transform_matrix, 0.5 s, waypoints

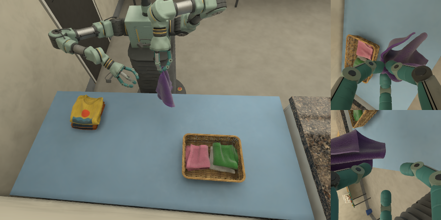R 450 -46 1035, 27 77 -57, -64 -30 -71, 50, tips 0 -33 146, 28 16 147, -29 17 147. L 499 134 1200, 47 0 -88, -62 -72 -33, 4, tips 0 8 146, 7 -6 147, -11 -7 145. Base. Camera 1082 250 1835, -49 -10 -87, -9 99 -7
right matrix: 0.722 -0.636 0.271 0.450 -0.558 -0.304 0.772 -0.046 -0.409 -0.709 -0.574 1.035; gripper: 0.050; thumb: 0.000 -0.033 0.146; index: 0.028 0.016 0.147; middle: -0.029 0.017 0.147
left matrix: 0.633 -0.616 0.469 0.499 -0.699 -0.715 0.003 0.134 0.334 -0.330 -0.883 1.200; gripper: 0.004; thumb: 0.000 0.008 0.146; index: 0.007 -0.006 0.147; middle: -0.011 -0.007 0.145
base: 0.000 0.000 0.000

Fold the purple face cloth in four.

right matrix: 0.722 -0.636 0.271 0.450 -0.558 -0.304 0.772 -0.046 -0.409 -0.709 -0.575 1.035; index: 0.029 0.016 0.146; middle: -0.029 0.017 0.146
left matrix: 0.632 -0.617 0.469 0.499 -0.700 -0.714 0.003 0.134 0.333 -0.331 -0.883 1.200; gripper: 0.039; thumb: 0.000 -0.023 0.123; index: -0.028 0.017 0.110; middle: 0.023 0.013 0.114
